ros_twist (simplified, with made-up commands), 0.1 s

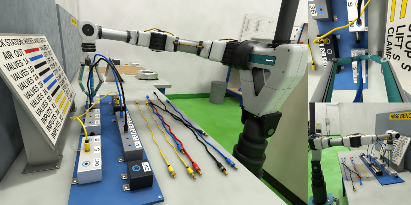R 731 -314 86, 0 0 -100, 85 -53 0, 4, tips 0 -6 198, 9 4 198, -8 4 198. Base. Camera 682 523 354, -29 -89 -35, -96 29 6

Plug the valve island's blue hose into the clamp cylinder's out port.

twist: {linear: {x: 0.001, y: 0.001, z: -0.015}, angular: {x: 0.00, y: 0.00, z: 0.00}}
gripper: {position: 0.000}
thumb: {thumb_x: 0.000, thumb_y: 0.000, thumb_z: 0.000}
index: {index_x: 0.000, index_y: 0.000, index_z: 0.000}
middle: {middle_x: 0.000, middle_y: 0.000, middle_z: 0.000}
cmd_vel: {linear: {x: 0.000, y: 0.000}, angular: {z: 0.00}}
